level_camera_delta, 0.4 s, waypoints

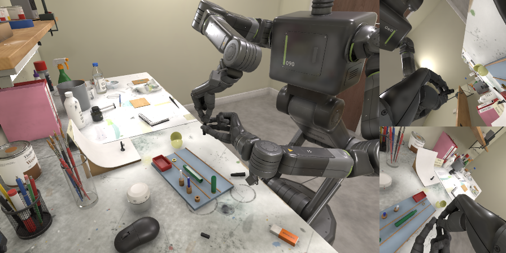R 32 322 637, 2 100 5, -82 -1 58, 0, tips 15 40 125, 17 51 126, 6 44 71, -10 41 63, -21 39 57. L 38 353 637, -90 -2 43, -43 7 -90, 6, tips 13 -37 124, 24 -56 125, 6 -59 126, -11 -43 56, -22 -42 51. Base. Camera 511, -2 48 88, 100 4 0

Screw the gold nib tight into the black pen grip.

R500501501500500500504t500493499i499510499m500500502r500500502l500500501 L499500500500500500494t505486495i498507497m499512494r500500500l500500500 B500500500
